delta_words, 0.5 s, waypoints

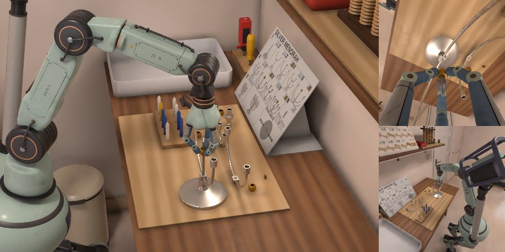R 36 1024 1464, 0 100 0, 99 0 17, 17, tips 0 -16 146, 16 9 146, -14 8 147. Base. Camera 1201, 0 54 84, 100 0 0

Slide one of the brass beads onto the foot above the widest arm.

R left 1 down 44 tipaway 0 close 16t500509496i489494494m511493494
